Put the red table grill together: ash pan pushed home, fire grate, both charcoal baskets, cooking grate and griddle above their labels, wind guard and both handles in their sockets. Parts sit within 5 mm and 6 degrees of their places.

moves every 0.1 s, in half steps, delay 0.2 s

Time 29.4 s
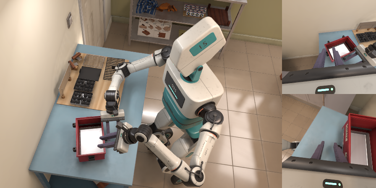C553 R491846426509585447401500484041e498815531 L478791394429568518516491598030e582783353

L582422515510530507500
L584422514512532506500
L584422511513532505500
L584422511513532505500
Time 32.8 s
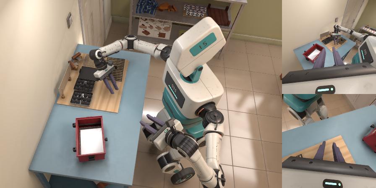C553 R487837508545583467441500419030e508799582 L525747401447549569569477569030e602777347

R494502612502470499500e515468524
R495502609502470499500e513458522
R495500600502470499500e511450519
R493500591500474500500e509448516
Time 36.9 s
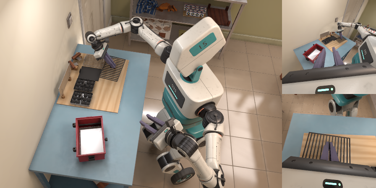C553 R482838556555582485473501404004e515775593 L525747402447549569569477569030e602777347

R488478428500538500500
R488480428500538500500
R488480428500538500500
R486478429500540500500
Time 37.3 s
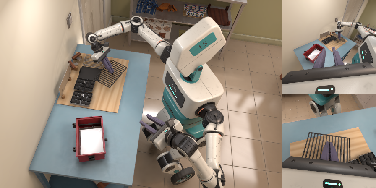C553 R480834541548583471447502415004e515773592 L525747402447549569569477569030e602777347

R486478429500540500500
R486478429501538502500
R486480429500538500500
R484480430500538500500
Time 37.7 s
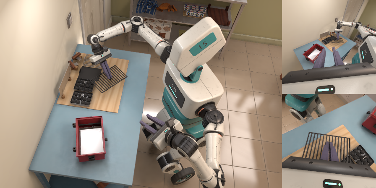C553 R477830525538583459424502435004e516773593 L525747402447549569569477569030e602777347

R486480432500538500500
R486478432500538500500
R486478432500538500500e490486490
R484478433500538500500e487480485
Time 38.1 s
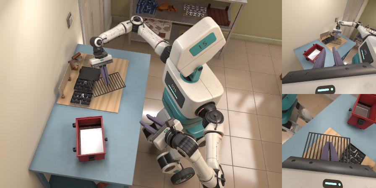C553 R474827509524584451409502459004e515772592 L525747402448549569569477569030e602777347

R485480434500538500500
R485480434500540500500
R487478433500540500500
R487480433502538499500
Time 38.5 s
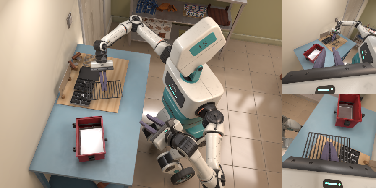C553 R471823494509584447401502487004e512769589 L525747401447549569569477569030e602777347

R485482434502538499500
R485484434499538498500
R486484436499538498500e475460451
R486486436500538500500
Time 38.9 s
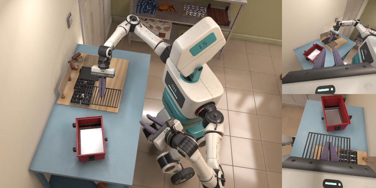C553 R468820480493585448401503517004e507763582 L525747401447549569569477569030e602777347

R486486436500538500500
R486490436499538498500
R488492438499540498500
R488492438499540498500
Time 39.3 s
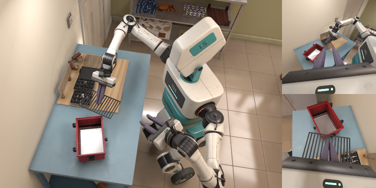C553 R465817465479585452410503544004e501755570 L525747401447549569569477569030e602777347

R488492438500538500500
R488492438502538499500
R489492437499538498500e498470404
R490494438499538498500e502476403
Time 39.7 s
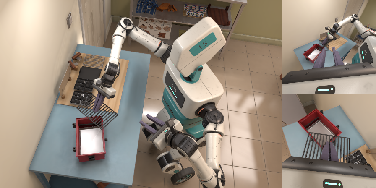C553 R462816452466585460427503568004e497747552 L525747401447549569569477569030e602777347

R490496441499538498500e506484402
R489496439499538498500
R489498439500538500500
R490500441498536501500
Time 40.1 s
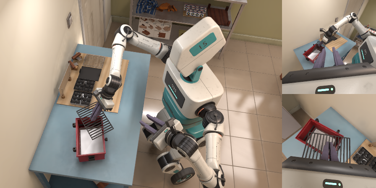C553 R460816438458586472450504587004e497742530 L525747401447549569569477569030e602777347

R492502447498534501500
R494502460498526501500
R497500475498516501500
R497498490
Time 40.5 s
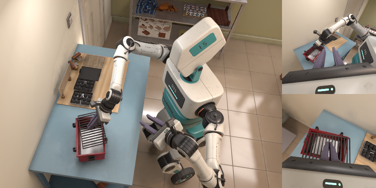C553 R457817425452586485476504597004e501744508 L525747401447549569569477569030e602777347

R500496497
hold
R501496502500500500500
hold
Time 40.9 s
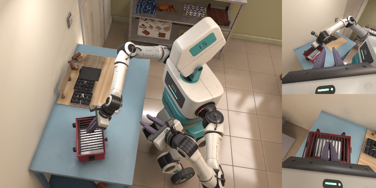C553 R457817422451586488483505598004e503746503 L525747401448549569569477569030e602777347

R500496500
R500502500
R498514501
R497520502
R497518502499502498500
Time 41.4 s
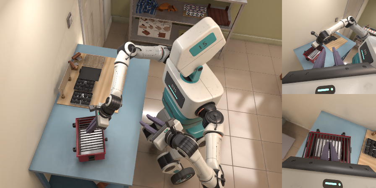C553 R457818422451586488483505599004e503746503 L525747401447549569569477569030e602777347

R498514501
R500512500500500500500
R498510501
R496506505
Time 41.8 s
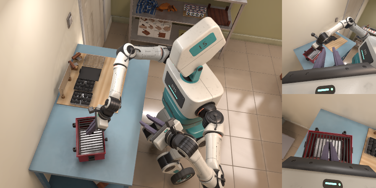C553 R456822422451587488484505599004e502748502 L525747401447549569569477569030e602777347

R495502506
R498502504
R501506502501500504500
R503510500505500511500
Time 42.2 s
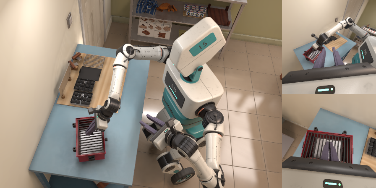C553 R455825422451586487484505599004e501749503 L525747401447549569569477569030e602777347

R504508499505500511500
hold
hold
hold
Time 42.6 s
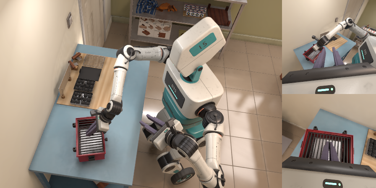C553 R455827422447584489483502599004e502749501 L525747401447549569569477569030e602777347

R503508500501500502500
R503522500502500503500
R504538499502500503500
R504544499502500503500
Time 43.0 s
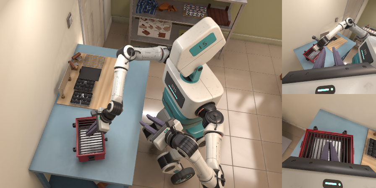C553 R455828422446583490483502599004e502749501 L525747401447549569569477569030e602777347

R504536499
R504522499
R503508500
R503500500
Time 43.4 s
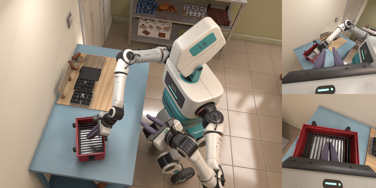C553 R456837422444582491483500599004e502753498 L525747401448549569569477569030e602777347

hold
hold
R503500500500500500520
hold
hold
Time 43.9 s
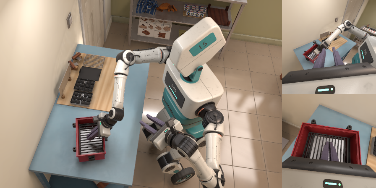C553 R456838422444582491483500599004e502754498 L525747401447549569569477569030e602777347

hold
hold
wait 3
R500486500
R500468500
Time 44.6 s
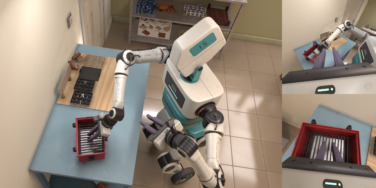C553 R456838422444582491483500599024e502754497 L525747401447549569569477569030e602777347

R498444504500498500500e506466515
R497432512500494500505e505456528
R490440531498486501500
R483460552498476501500
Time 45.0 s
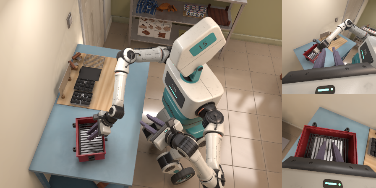C553 R456831422444582490483500599024e502750499 L525747401447549569569477569030e602777347

R478478565498468501500
R478488572500464503500
R479492577501464502500
R479494577501464502500
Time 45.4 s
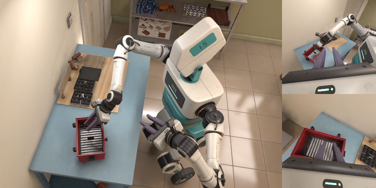C553 R452822432445581480467501594029e499743516 L525747401447549569569477569030e602777347

R480500576498462501500
R480506576498462501500e504522613
R479510577498464501500
R479514577500464503500
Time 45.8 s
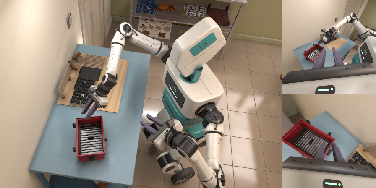C553 R448821449452580465442500581029e497745543 L525747401447549569569477569030e602777347

R480520578500462503500
R481522577498462501500
R481524577498462501500
R481524577498462501500
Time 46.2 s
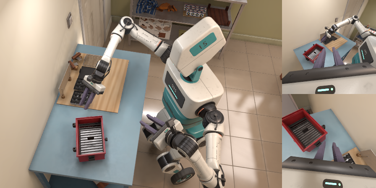C553 R443823465462579452422500562029e499753565 L525747401447549569569477569030e602777347

R481526577500462503500
R481526577500462503500
R483526576498464501500
R484522570498466501500
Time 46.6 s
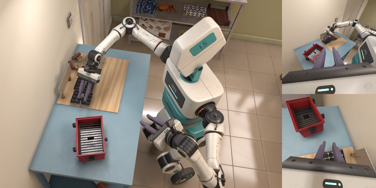C553 R439829482476578442408500538029e504765578 L525747402447549569569477569030e602777347

R490516551498474501500
R495510531500484500500
R498504514501492502500
R498502504
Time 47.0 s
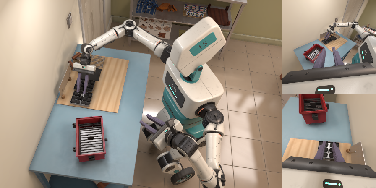C553 R436833497490577436401501516029e505772581 L525747402447549569569477569030e602777347

hold
hold
R497520492
R494540487
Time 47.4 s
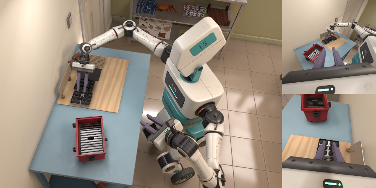C553 R435834499492577436401500512029e504773581 L525747401447549569569477569030e602777347

R494552492e491508487
R497550495
R499538498
R500526500
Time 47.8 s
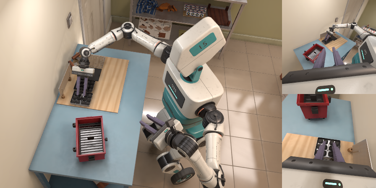C553 R434843497492577437401500512029e503775579 L525747401447549569569477569030e602777347

R500512500
hold
R500500500
R500500500500500500471
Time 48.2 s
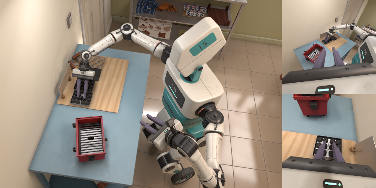C553 R434847497492577436401500512029e502776578 L525747402447549569569477569030e602777347

R500500500
hold
hold
hold
hold
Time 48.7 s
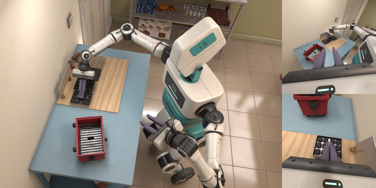C553 R434847497492577436401500512003e502777578 L525747401447549569569477569030e602777347

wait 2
R500472497
R503444490
R508424463498496501500
R519424437500494500500
R522426418500492500500
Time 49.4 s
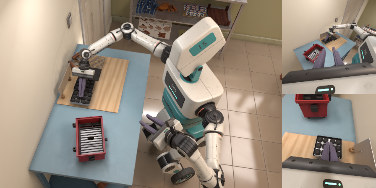C553 R435842496492577437401500512003e502775578 L525747402448549569569477569030e602777347

R526430413500492500500
R527438407497492500500e480464455
R527444407497492500500
R528454404498492501500
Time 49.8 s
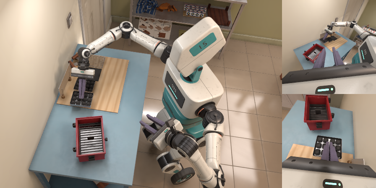C553 R439827480496577437400500507003e499768572 L525747401447549569569477569030e602777347

R528462401498490501500
R530470397500490500500
R531478395500490500500
R532488394498490501500
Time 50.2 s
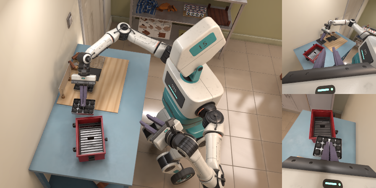C553 R446817459500577436400500500003e494762560 L525747402447549569569477569030e602777347

R532496394498492501500e487492416
R531500392498492501500e492492410
R531500392500490500500
R531504395500490500500
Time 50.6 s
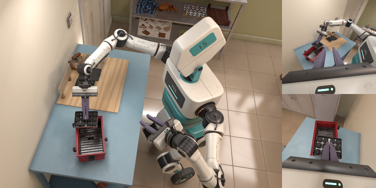C553 R453814436505577437400500493003e491760542 L525747402447549569569477569030e602777347

R529506403498492501500
R522504428498494501500
R513500456498496501500
R503498480
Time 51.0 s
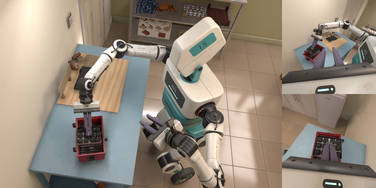C553 R459816413509577437401500485003e491762520 L525747401447549569569477569030e602777347

hold
R500498500
R501498502
R501500502
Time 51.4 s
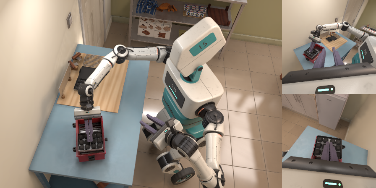C553 R461816407510577437401500484003e492763514 L525747401447549569569477569030e602777347

R500510503
R500520503
R498522501
R498516501
R500514500
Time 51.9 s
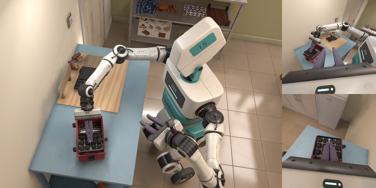C553 R461819407510577437401500484003e492764515 L525747401447549569569477569030e602777347

R501514502502500499500
R501512502
R500510500
R500506500
